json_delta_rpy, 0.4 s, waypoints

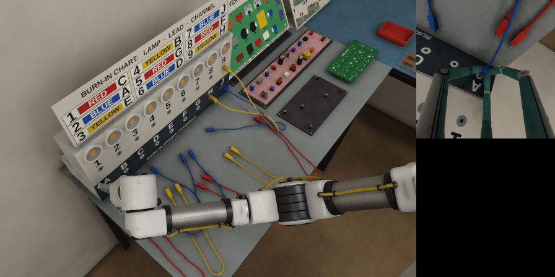R 738 57 54, 57 -8 -82, 14 99 0, 7, tips 0 -14 199, 4 6 196, -4 6 197. Base. Camera 266 264 957, 32 -48 -82, -82 -57 1

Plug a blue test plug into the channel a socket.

{"arm": {"position": {"x": 12.6, "y": -0.3, "z": -0.2}, "rotation": {"roll": -0.2, "pitch": -1.8, "yaw": -0.8}, "grip": 0.09, "thumb": {"thumb_x": 0.0, "thumb_y": 22.9, "thumb_z": -8.9}, "index": {"index_x": -17.4, "index_y": -15.9, "index_z": -10.0}, "middle": {"middle_x": 18.4, "middle_y": -16.4, "middle_z": -11.0}}, "base": {"forward": -0.1, "left": 0.1, "turn_left": 0.0}}
